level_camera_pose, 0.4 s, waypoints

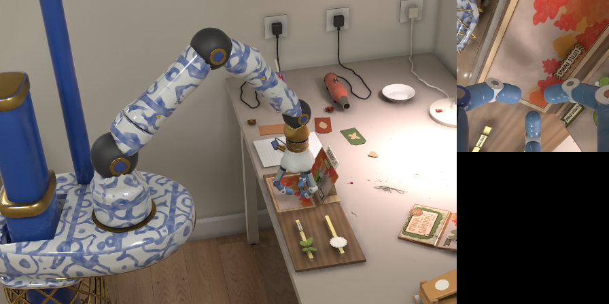R 117 1247 1681, 1 100 0, 99 -1 14, 28, tips 0 -22 133, 19 11 133, -19 11 133. Base. Camera 1292, -3 55 84, 100 6 0
R529812670501600500599499514028t500500500i500500500m500500500 B500500500

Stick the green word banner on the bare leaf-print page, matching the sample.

R529810637503600500599497516028i501500501
